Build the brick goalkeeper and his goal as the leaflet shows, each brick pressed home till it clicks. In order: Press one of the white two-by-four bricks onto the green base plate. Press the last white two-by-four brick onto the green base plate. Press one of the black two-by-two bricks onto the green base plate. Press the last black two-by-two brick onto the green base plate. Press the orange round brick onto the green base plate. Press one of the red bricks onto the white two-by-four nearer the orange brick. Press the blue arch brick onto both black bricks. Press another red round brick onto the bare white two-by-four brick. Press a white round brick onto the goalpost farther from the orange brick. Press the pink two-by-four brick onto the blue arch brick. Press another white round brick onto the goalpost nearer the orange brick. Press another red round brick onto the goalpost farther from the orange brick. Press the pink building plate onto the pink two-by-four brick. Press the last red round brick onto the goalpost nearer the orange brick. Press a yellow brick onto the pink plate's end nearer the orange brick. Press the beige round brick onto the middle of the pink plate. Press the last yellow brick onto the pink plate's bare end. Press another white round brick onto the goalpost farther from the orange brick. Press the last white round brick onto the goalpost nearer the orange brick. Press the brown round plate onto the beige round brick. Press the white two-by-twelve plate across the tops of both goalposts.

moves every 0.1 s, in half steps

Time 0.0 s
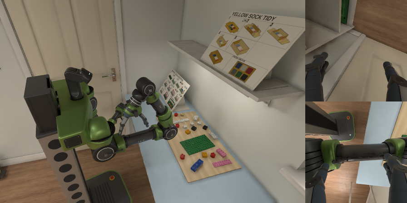C533 R481644407500600500587500550126t500425646i512574647m488574647e527667431 L420794612512588546415533459126t500575645i512426647m488426647e398748513

R499500498 L499498498t500499500i500501500m500501500
L487500493509488498500t500491500i500509500m500509500
L469504484523470498500t500488500i500512500m500512500
L447500472541446492500t500489500i500511500m500511500
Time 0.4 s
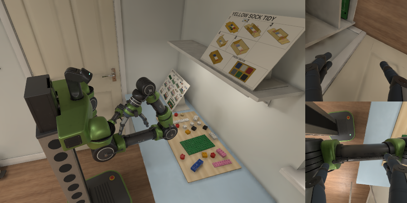C533 R481644407500600500587500550126t500425646i512574647m488574647e527667431 L417795611507584554420538453112t500565646i512436647m488436647e397749510

L432492460554428483500t500489500i500511500m500511500
L426478451557416469500t500489500i500511500m500511500
L427466445554410456500t500489500i500511500m500511500
L436456449545408445500t500489500i500511500m500511500
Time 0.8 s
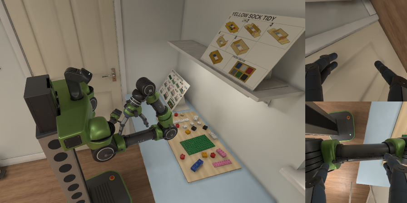C533 R480644407500600500587500550126t500425646i512574647m488574647e526667431 L406791604490565576452564439089t500554646i512448647m488448647e390752492

L447454458535408435500t500489500i500511500m500511500
L454454470524410428500t500489500i500511500m500511500
L457454481515410421500t500489500i500511500m500511500
L456456487508410419500t500492499i500506499m500506499
